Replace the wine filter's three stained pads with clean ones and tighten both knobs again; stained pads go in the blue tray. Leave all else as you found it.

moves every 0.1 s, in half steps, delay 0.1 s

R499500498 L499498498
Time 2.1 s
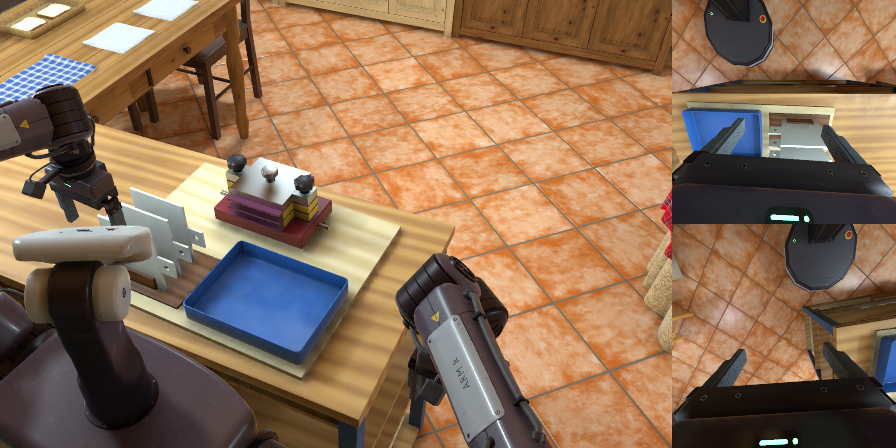C541 R540704382500600500413500550110e539626306 L393691466500600500413500550110e348619404

R499494498 L499494498
R500482497e500482503 L500482497e501484502
R499468496e501466502 L500468497e500466503
R499454496e501456502 L497454497e501456502
R499446498e497454503 L497446497e504454499
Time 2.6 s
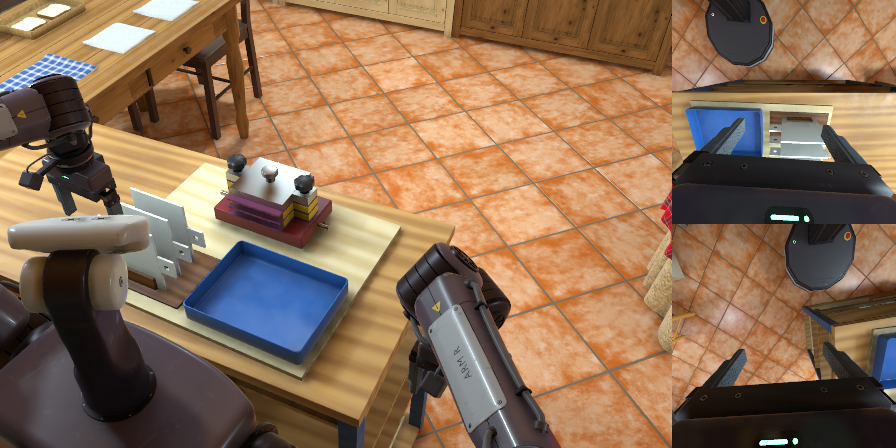C541 R540697382500600500413500550110e539620306 L393685466500600500413500550110e348612404

R499452498e497456503 L499452498e506456501
R499458498e500458503 L499460498e504458502
R499460498e500458503 L500460497e503460503
R500462497e500460503 L500460497e501460504
R500462497e503460503 L499462498e500460503
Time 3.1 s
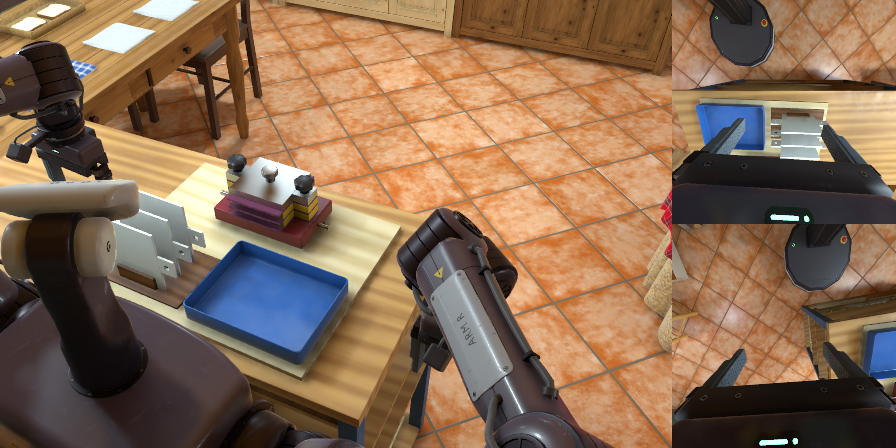C541 R540685382500600500413500550110e538608306 L393672466500600500413500550110e349601403

R499464498e504460505 L499466498e498462504
R499474498e505466503 L500474497e495468507
hold
L499498498
hold
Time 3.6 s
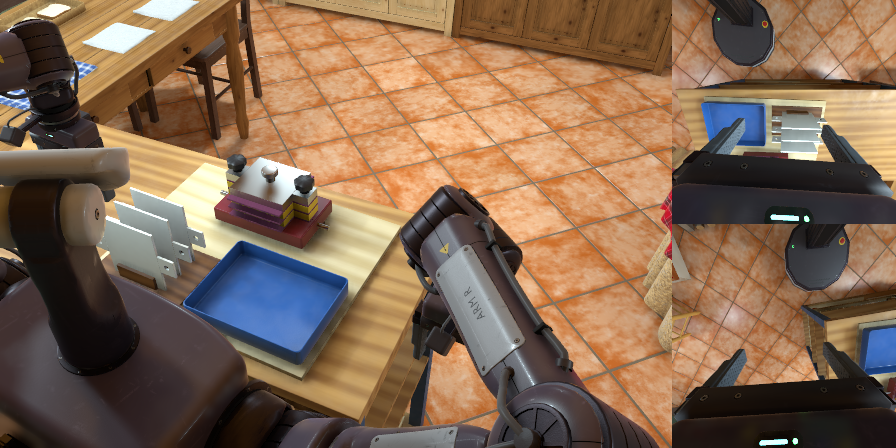C541 R540680382500600500413500550110e539602306 L393667466500600500413500550110e348595404

hold
hold
hold
B500498502
B500494505
B501490509
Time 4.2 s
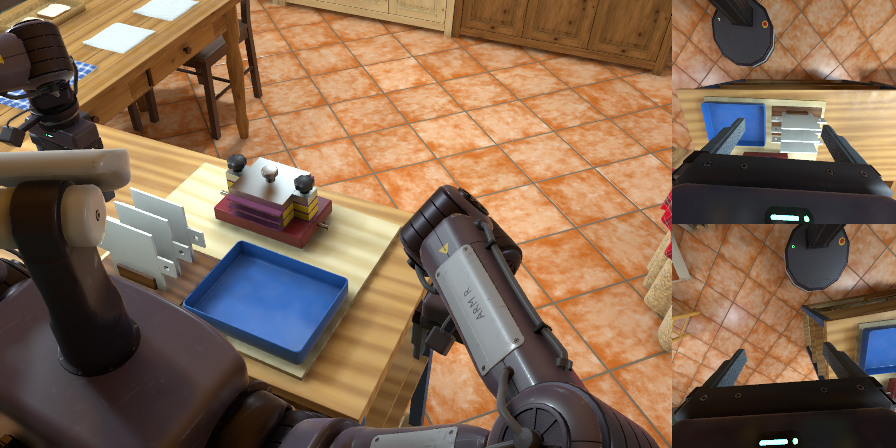C541 R540680382500600500413500549110e540602306 L393667466500600500413500549110e349595403

B501486512
B501482516
B501478519
B502474522
B502471525
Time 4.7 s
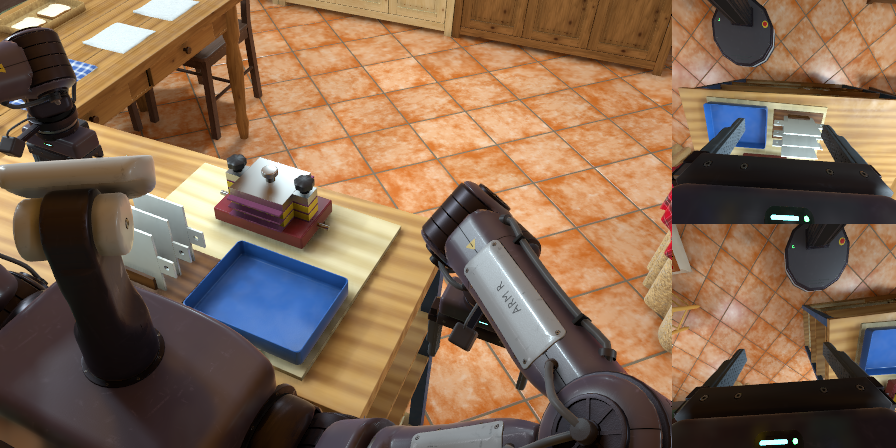C541 R547680384500600500410500544110e552602309 L395667458500600500410500544110e355594393

B503468529
B503464532
B503460534
B503457537
B504455540
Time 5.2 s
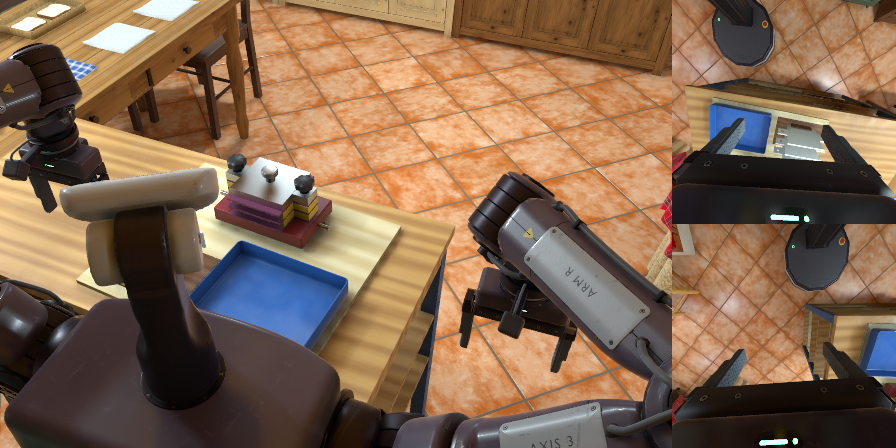C541 R560680390500600500405500532110e575602316 L400667444500600500405500532110e368594374

B505452542
B505449544
B505446547
B505444549
B506442551
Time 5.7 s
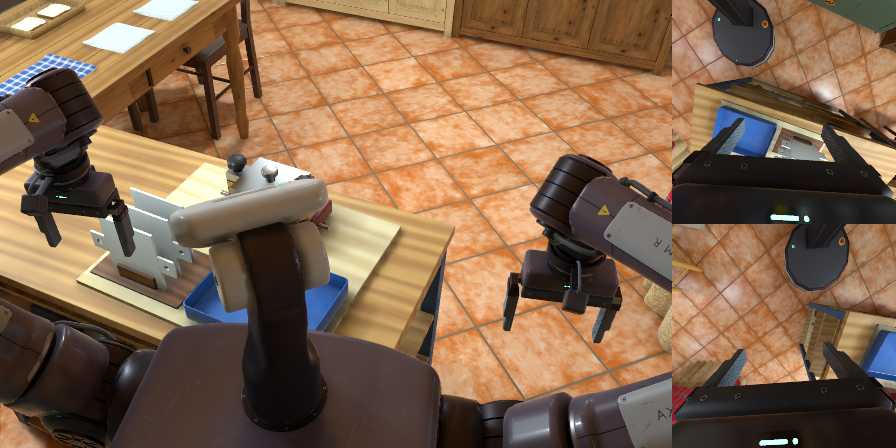C541 R577680401500600500401500515110e604601331 L410667426500600500401500515110e391594352

B506440553
B506438555
B506437556
B507435557
B507434558
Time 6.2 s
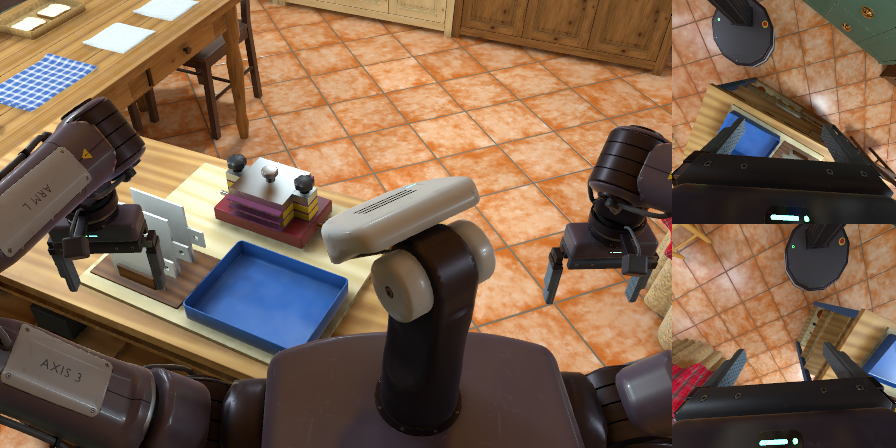C541 R594680418500600500400500493110e636601355 L425667406500600500400500493110e423594330

B507433558
B507433559
B508432560
B508432560
B507432560
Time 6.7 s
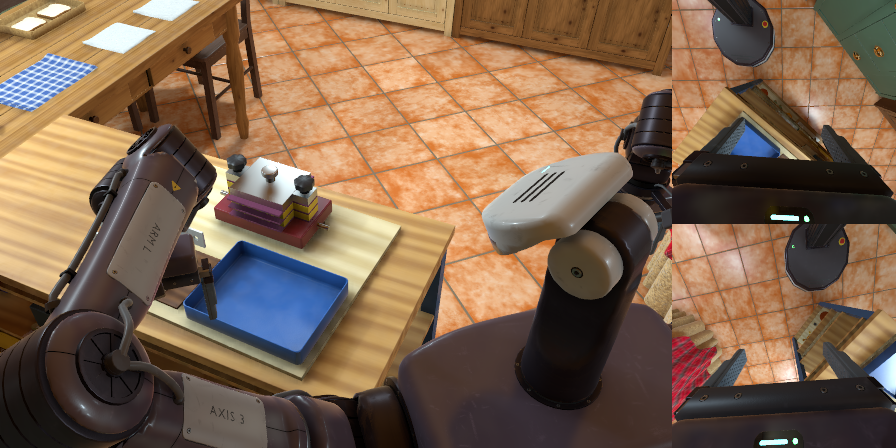C541 R609680440500600500404500471110e663601388 L447667390500600500404500471110e462594315

B507432560
B507432559
B507433558
B507434558
B507435557
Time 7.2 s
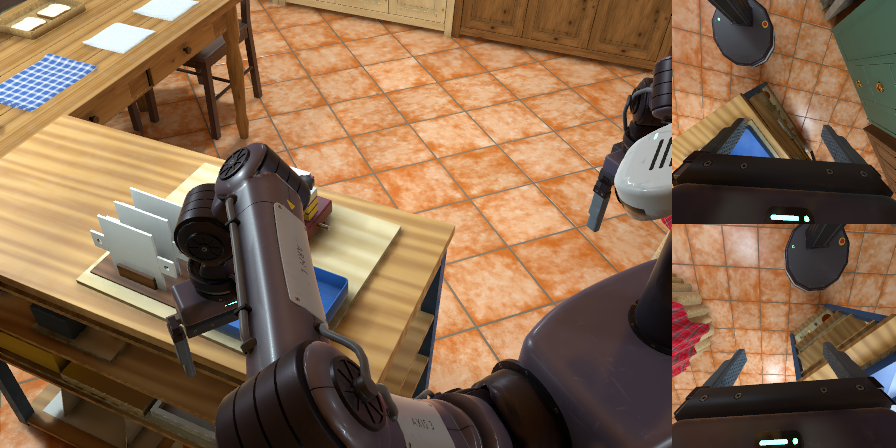C541 R618680464500600500413500450110e683601426 L472667379500600500413500450110e503594309

B506437556
B506439555
B506440553
B506441551
B506443549
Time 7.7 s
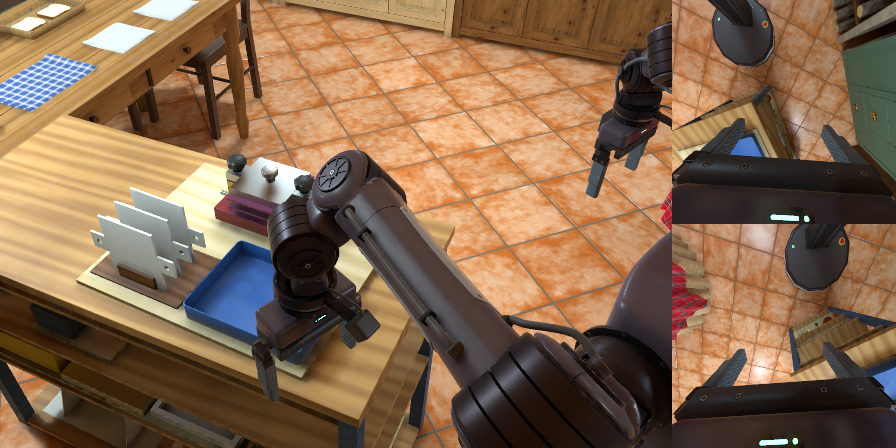C541 R621680488500600500426500433110e692601464 L496667374500600500426500433110e541594312

B505446547
B504449545
B504452543
B504455540
B504457538
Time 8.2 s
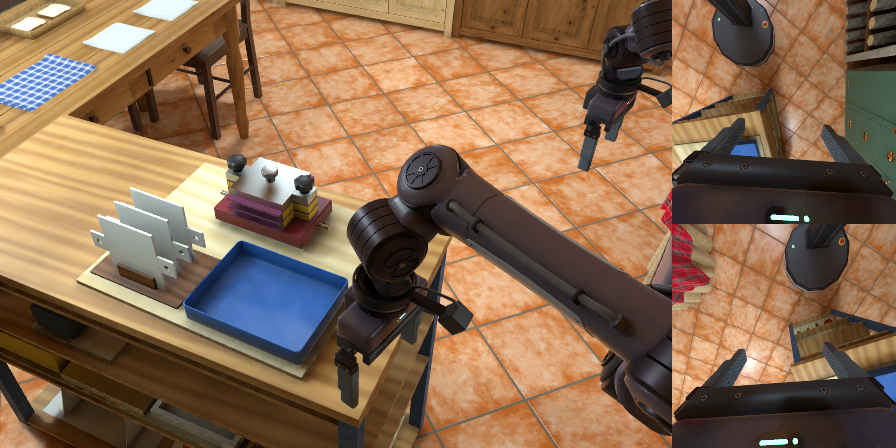C541 R620680507500600500438500421110e694602496 L516667374500600500438500421110e571594321

B504460535
B503464532
B502467529
B502471526
B502474523
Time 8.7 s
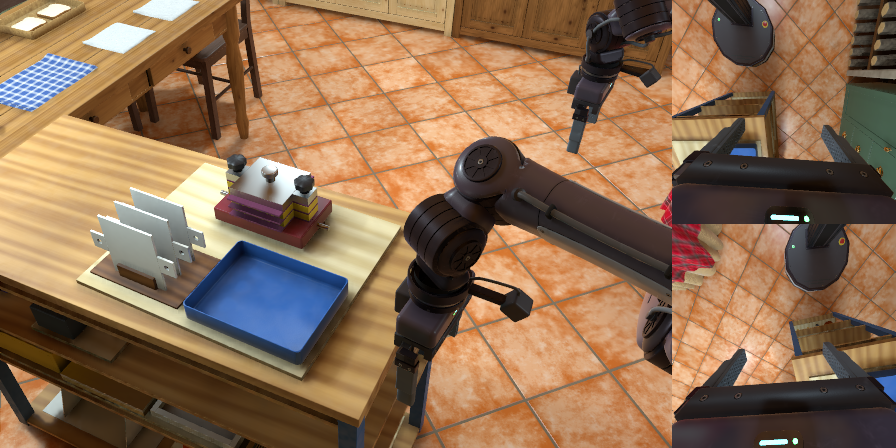C541 R617680521500600500448500414110e692602518 L530667376500600500448500414110e591595329

B502478519
B501481516
B501485513
B501490509
B500494505
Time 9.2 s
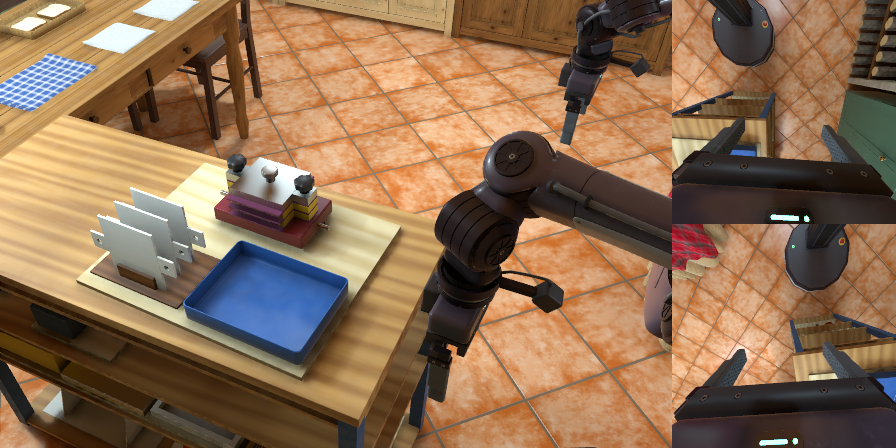C541 R615680527500600500453500412110e691602528 L536667377500600500453500412110e599595334

L501500494
B500498502
B500495505
B500490509
B500486513
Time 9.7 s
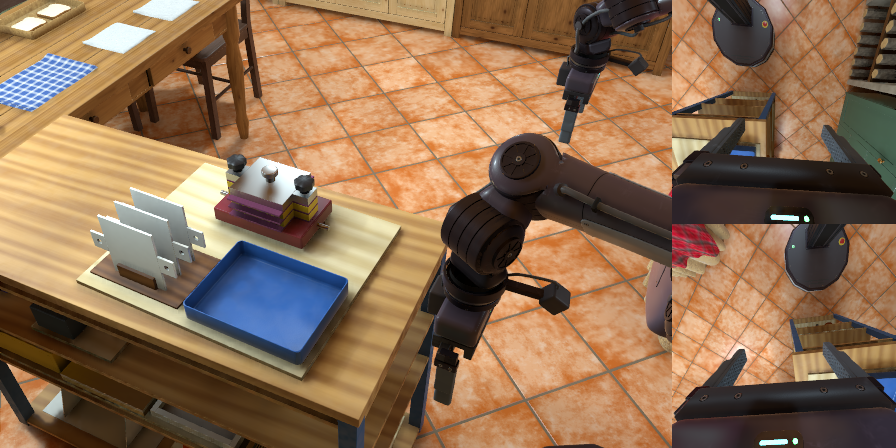C541 R614680528500600500455501411110e690602532 L538667376500600500455500411110e603594336

B500482517
B500478520
B500474524
B500470527
B500467531
